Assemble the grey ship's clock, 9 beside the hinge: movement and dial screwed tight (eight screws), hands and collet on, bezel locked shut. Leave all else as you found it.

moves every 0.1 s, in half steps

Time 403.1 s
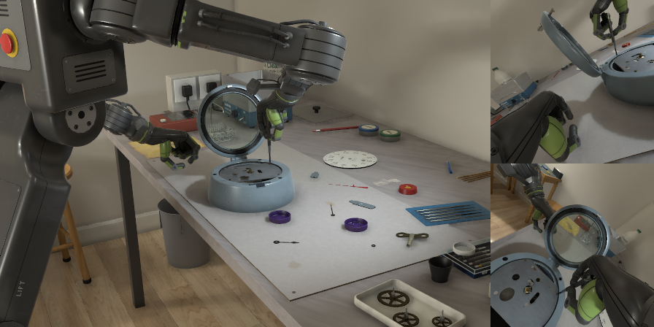C519 R511612600498600508460492591000t518536606i519554608m507545562r490543556l478542550e528546503 L458636625537593499421531447003t517466607i518440607m506457574r490460566l479461559e353568631

R495504497500556500500e500504478
R495504497500556500500e490534479
R496504499501556498500e481556482
R497504501501564498500e469576489
R497504501498582499500e461586505
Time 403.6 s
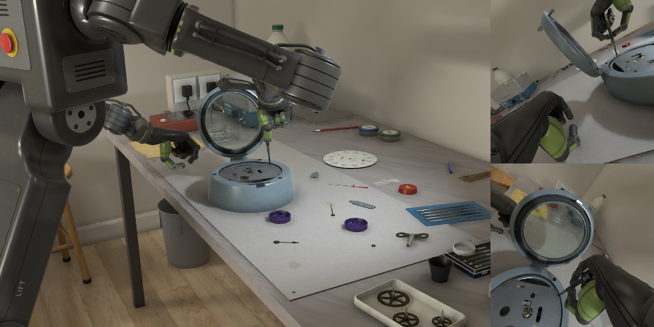C519 R510612600503600508516491598000t517536606i520554608m507545562r490543556l478542550e524556498 L458636625537593499421531447003t517466607i518440607m506457574r490460566l479461559e353568631

R500504500498598499500
R500502500499606497500
R500502500499610497500
R500502500499608497500e442552591
R498502499499592497500
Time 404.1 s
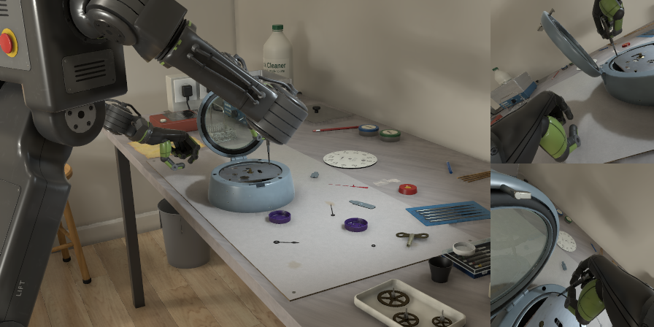C519 R511612600508600503590491543000t517536606i520554608m507545562r490543556l478542550e511574513 L458636625537593499421531447003t517466607i518440607m506457574r490460566l479461559e353568631

R497502498499552497500
hold
hold
hold
R503496495502500504500
